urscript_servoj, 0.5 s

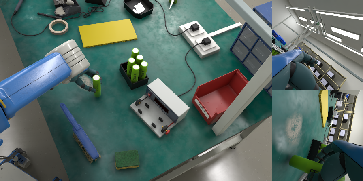R joints 78 24 -126 84 34 -84 85, 576 -222 85, 10 -81 -58, 99 12 0, 26, tips 15 27 124, 21 68 125, 4 68 125. L joints -20 23 -15 118 27 14 72, 480 164 305, 61 -78 15, -74 -62 -26, 96, tips 15 12 123, 21 -106 124, 4 -106 125. Torso joints 718. Base. Camera 51 -614 1104, 50 19 -85, 48 -87 9
servoj([1.3605, 0.4248, -2.2052, 1.4708, 0.5875, -1.4641, 1.4810]) # right
rq_move(185) # right
set_thumb([0.015, 0.027, 0.124]) # right
set_index([0.021, 0.068, 0.125]) # right
set_middle([0.004, 0.068, 0.125]) # right
servoj([-0.3564, 0.4006, -0.2643, 2.0675, 0.4638, 0.2489, 1.2649]) # left
rq_move(0) # left
set_thumb([0.015, 0.012, 0.123]) # left
set_index([0.021, -0.106, 0.124]) # left
set_middle([0.004, -0.106, 0.125]) # left
set_torso([0.718])
set_base([0.000, 0.000, 0.0000])

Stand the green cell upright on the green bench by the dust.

servoj([1.3605, 0.4295, -2.2062, 1.4737, 0.5847, -1.4630, 1.4814]) # right
rq_move(224) # right
set_thumb([0.016, 0.044, 0.119]) # right
set_index([0.020, 0.056, 0.122]) # right
set_middle([0.004, 0.062, 0.123]) # right
set_base([0.000, 0.000, -0.0001])
